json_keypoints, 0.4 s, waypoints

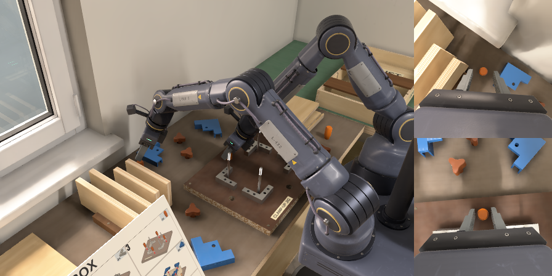R 516 -2 37, 44 0 -90, 0 -100 0, 37. L 711 220 87, 38 22 -90, 50 -87 0, 47. Base. Camera -67 907 908, 48 -64 -60, -80 -60 1
{"right": {"points": [463.3, -1.6, 144.4, 516.3, 26.6, 36.7, 516.5, -30.0, 36.9]}, "left": {"points": [665.4, 192.9, 195.2, 727.9, 190.7, 87.4, 694.6, 248.3, 87.5]}, "base": [0.0, 0.0, 0.000]}

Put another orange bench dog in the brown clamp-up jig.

{"right": {"points": [463.5, -2.4, 187.0, 516.6, 25.8, 79.4, 516.7, -30.9, 79.5]}, "left": {"points": [672.1, 194.0, 159.3, 734.5, 191.9, 51.6, 701.2, 249.5, 51.7]}, "base": [-0.1, 0.0, 0.000]}
